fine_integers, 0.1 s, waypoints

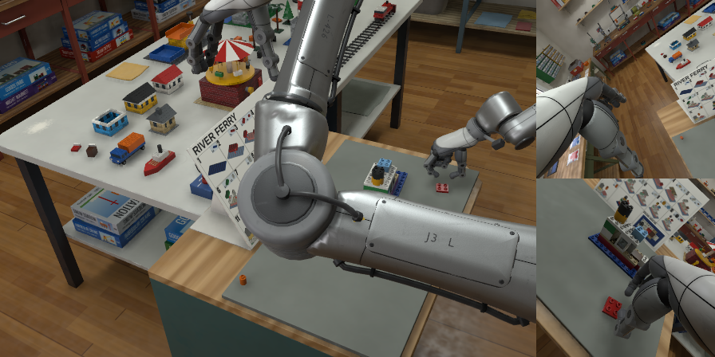R 407 -575 51, 0 0 -100, 98 18 0, 13, tips 16 30 122, 18 72 123, 7 47 80, -11 43 72. L 675 -5 599, 0 0 -100, -100 0 0, 104, tips 9 10 133, 25 -112 135, 6 -113 135, -11 -113 131. Base. Camera 293 661 957, 37 -71 -60, -90 -42 -6
40682,-57516,5079,20073,24158,38,1323,1627,2983,12216,1794,7170,12336,672,4681,8016,-1074,4340,7151,67452,-459,59875,-22216,22212,45,10370,877,990,13309,2491,-11247,13484,648,-11254,13532,-1138,-11327,13128,0,0,0

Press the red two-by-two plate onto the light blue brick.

40523,-57049,3124,20077,24150,24,1337,1619,3012,12179,1787,7184,12341,665,4689,7898,-1071,4340,7162,67447,-471,59877,-22214,22214,28,10370,877,990,13309,2491,-11247,13484,648,-11255,13532,-1138,-11327,13128,-3,13,6
